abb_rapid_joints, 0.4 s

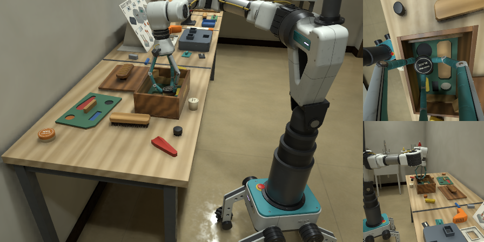R joints 107 50 -93 118 105 -88 121, 521 -163 90, -11 10 -99, 59 -80 -15, 50, tips 0 -32 199, 28 16 199, -26 15 199. Torso joints 251. Base. Camera 592 889 633, -10 -83 -55, -99 11 2
MoveAbsJ [107.1,50.4,-93.4,118.3,105.2,-88.2,121.0], vmax, fine, tool0;
g_MoveTo 49.8;
Set_thumb [0.0,-31.5,198.7];
Set_index [27.6,15.8,199.2];
Set_middle [-26.4,15.2,199.1];
Set_torso [250.8];
Set_base [0.0,0.0,0.0];

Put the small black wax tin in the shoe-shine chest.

MoveAbsJ [103.7,47.0,-94.6,117.1,101.5,-84.3,125.7], vmax, fine, tool0;
g_MoveTo 34.8;
Set_thumb [0.0,-21.0,196.4];
Set_index [12.7,6.8,195.6];
Set_middle [-12.1,7.1,195.6];
Set_base [0.2,-0.1,0.0];
